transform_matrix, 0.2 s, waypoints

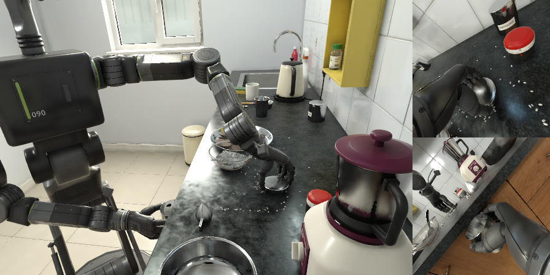R 364 220 854, 3 100 -9, 100 -3 0, 68, tips 15 6 124, 21 88 125, 4 89 125, -12 89 121, -28 89 109. L 532 496 928, 3 1 -100, -33 -94 -2, 72, tips 14 -2 124, 22 -89 125, 4 -89 125, -13 -82 121, -28 -84 109. Camera 980 -40 1410, -76 50 -42, 57 82 -6
right matrix: 0.002 0.999 0.035 0.364 0.088 -0.035 0.995 0.220 0.996 0.001 -0.088 0.854; gripper: 0.068; thumb: 0.015 0.006 0.124; index: 0.021 0.088 0.125; middle: 0.004 0.089 0.125; ring: -0.012 0.089 0.121; little: -0.028 0.089 0.109
left matrix: 0.943 -0.330 0.035 0.532 -0.330 -0.944 0.007 0.496 0.030 -0.018 -0.999 0.928; gripper: 0.072; thumb: 0.014 -0.002 0.124; index: 0.022 -0.089 0.125; middle: 0.004 -0.089 0.125; ring: -0.013 -0.082 0.121; little: -0.028 -0.084 0.109

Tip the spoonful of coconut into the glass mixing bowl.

right matrix: 0.001 0.999 0.035 0.364 0.088 -0.035 0.996 0.220 0.996 0.002 -0.088 0.854; gripper: 0.053; thumb: 0.016 0.027 0.122; index: 0.021 0.077 0.125; middle: 0.004 0.083 0.124; ring: -0.012 0.085 0.121; little: -0.028 0.090 0.109
left matrix: 0.930 -0.365 0.034 0.530 -0.365 -0.931 0.005 0.495 0.030 -0.017 -0.999 0.932; gripper: 0.057; thumb: 0.016 -0.034 0.122; index: 0.021 -0.071 0.124; middle: 0.004 -0.080 0.125; ring: -0.013 -0.079 0.121
